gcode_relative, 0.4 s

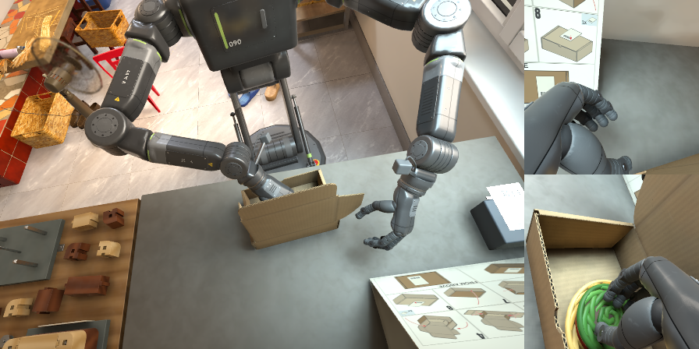R 489 -29 50, 0 0 -100, 70 71 0, 26, tips 15 26 124, 21 68 125, 4 67 125, -13 68 122, -27 70 109. L 632 145 115, -14 -71 -69, -98 0 20, 48, tips 15 -16 125, 21 -78 125, 4 -78 125, -13 -79 122, -28 -81 109. Base. Camera 798 -28 802, -49 -5 -87, 21 96 -17

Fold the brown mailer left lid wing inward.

T1 G91 G1 X0.1 Y0.0 Z-1.7 A0.0 B0.0 C0.0 S25.7
T2 G91 G1 X-28.0 Y-10.3 Z0.0 A0.0 B0.0 C0.0 S45.5
T2 M100 (thumb) -0.1 -1.2 0.0
T2 M100 (index) 0.0 1.0 0.0
T2 M100 (middle) 0.0 1.1 0.0
T2 M100 (ring) 0.0 1.1 0.0
T2 M100 (little) -0.1 1.2 0.0
